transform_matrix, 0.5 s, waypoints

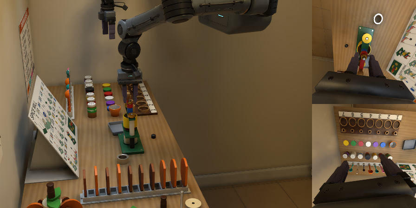R 361 -534 344, 0 0 -100, 0 100 0, 94. L 455 0 211, 0 0 -100, 97 -24 0, 31. Base. Camera 1014 1463 868, -38 -83 -40, -91 41 1
right matrix: -1.000 0.000 0.000 0.361 0.000 1.000 0.000 -0.534 0.000 0.000 -1.000 0.344; gripper: 0.094
left matrix: 0.235 0.972 0.001 0.455 0.972 -0.235 -0.002 0.000 -0.001 0.002 -1.000 0.211; gripper: 0.031
base: 0.000 0.000 0.000

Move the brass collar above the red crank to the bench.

left matrix: 0.235 0.972 0.005 0.456 0.972 -0.235 -0.004 -0.001 -0.002 0.006 -1.000 0.204; gripper: 0.000
